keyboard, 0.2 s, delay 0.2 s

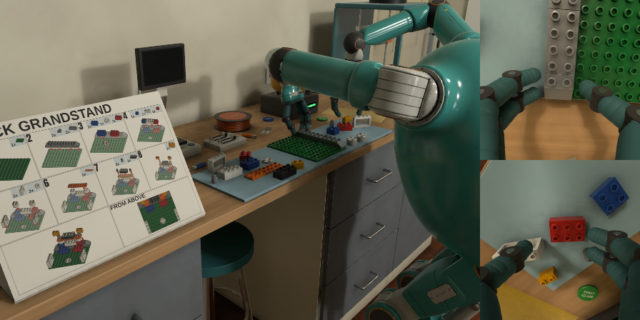R 379 420 1512, 1 100 0, -100 1 -8, 57, tips 0 -38 146, 12 37 146, -12 36 147. L 196 453 1423, 23 95 -20, -69 1 -73, 40, tips 0 29 145, 12 -28 146, -12 -28 147. Base. Camera 494, 0 37 93, 100 0 0

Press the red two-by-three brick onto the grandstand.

L> a25 r13 s38 i2 e1 j2 z16
